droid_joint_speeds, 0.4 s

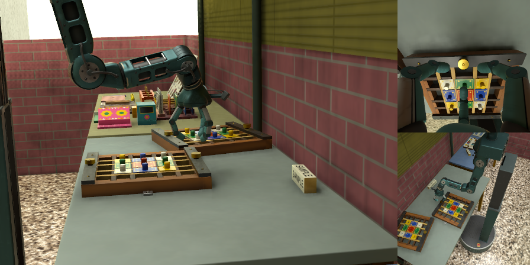R joints -7 5 97 29 -74 132, 445 98 112, 0 1 -100, -59 -80 0, 61, tips 0 -39 145, 33 19 145, -33 19 145. Torso joints 828. Base. Camera 117 -1516 438, 20 96 -19, 98 -21 -3

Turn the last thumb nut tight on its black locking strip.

[0.00, 0.00, 0.07, -0.01, -0.06, 0.04, 0.59, 0.000, 0.005, -0.004, 0.000, 0.000, 0.000, 0.000, 0.000, 0.000, 0.000, 0.000, 0.000, 0.000]
